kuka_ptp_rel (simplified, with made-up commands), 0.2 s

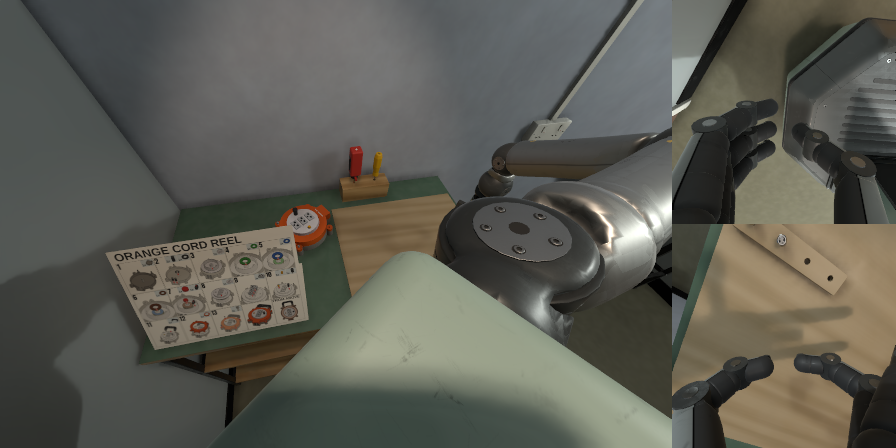R joints 78 114 -116 92 -54 5 -23, 139 -686 866, 0 3 -100, -2 100 3, 17, tips 0 -18 129, 23 101 130, 0 16 131, -23 103 129. L joints 19 24 -128 48 -1 -18 -145, 120 283 435, 1 -1 -100, 1 -100 1, 13, tips 0 17 145, 23 -15 147, 0 -15 147, -23 -15 147. Torso joints 819. Base. Head -46 52. Camera 104 -56 1539, 43 -44 -79, -72 -70 0

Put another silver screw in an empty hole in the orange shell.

R: PTP_REL {A1 -1.29, A2 4.90, A3 -2.19, A4 1.54, A5 3.35, A6 0.60, A7 -7.15}
R: SET_index({index_x 0.0, index_y -1.4, index_z 0.6})
L: PTP_REL {A1 -0.19, A2 -0.26, A3 0.04, A4 -0.60, A5 0.00, A6 0.28, A7 0.04}
L: GRIP(14.0)
SET_torso({t1 1.2})
